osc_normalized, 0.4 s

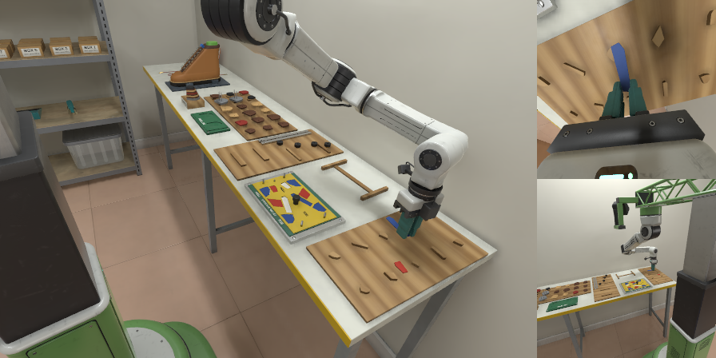R 652 -270 919, 1 -1 -100, 96 -27 1, 15. Base. Camera 20 -512 1450, 50 66 -57, 82 -57 5

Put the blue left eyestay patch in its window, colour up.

[-0.341, 0.543, -0.003, 0.005, -0.002, -0.093, 0.82, 0.000, 0.000, 0.000]
